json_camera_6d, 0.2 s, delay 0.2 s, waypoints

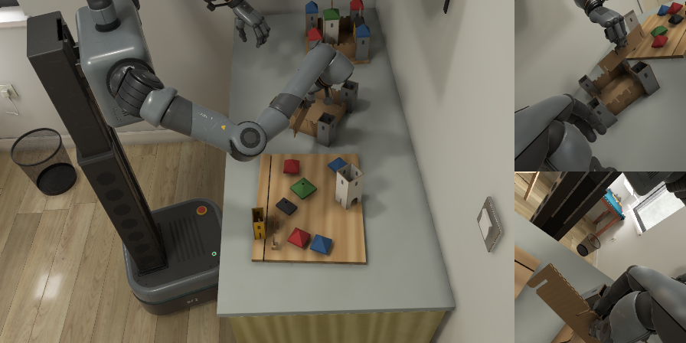R 150 -215 1559, 13 45 89, -93 -25 26, 0, tips 17 38 124, 24 53 125, 6 54 125, -13 41 58. L -19 -469 1740, 9 63 77, -85 -35 38, 45, tips 17 -16 123, 26 -78 124, 6 -78 124, -15 -78 121. Base. Camera 1232, -8 -63 -77
{"right": {"position": [0.150, -0.215, 1.559], "rotation": [-0.337, 0.859, -0.385, -0.933, -0.249, 0.260], "gripper": 0.000, "thumb": [0.017, 0.038, 0.124], "index": [0.024, 0.053, 0.125], "middle": [0.006, 0.054, 0.125], "ring": [-0.013, 0.041, 0.058]}, "left": {"position": [-0.019, -0.469, 1.740], "rotation": [-0.511, 0.692, -0.509, -0.855, -0.349, 0.384], "gripper": 0.045, "thumb": [0.017, -0.016, 0.123], "index": [0.026, -0.078, 0.124], "middle": [0.006, -0.078, 0.124], "ring": [-0.015, -0.078, 0.121]}, "base": [0.000, 0.000, 0.000]}

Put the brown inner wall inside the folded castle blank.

{"right": {"position": [0.197, -0.278, 1.605], "rotation": [-0.397, 0.846, -0.357, -0.906, -0.299, 0.300], "gripper": 0.000, "thumb": [0.018, 0.046, 0.122], "index": [0.024, 0.048, 0.123], "middle": [0.006, 0.050, 0.124], "ring": [-0.013, 0.041, 0.058]}, "left": {"position": [-0.019, -0.469, 1.740], "rotation": [-0.504, 0.695, -0.513, -0.860, -0.345, 0.377], "gripper": 0.046, "thumb": [0.017, -0.016, 0.123], "index": [0.026, -0.078, 0.124], "middle": [0.006, -0.078, 0.124], "ring": [-0.016, -0.079, 0.121]}, "base": [0.000, 0.000, 0.000]}
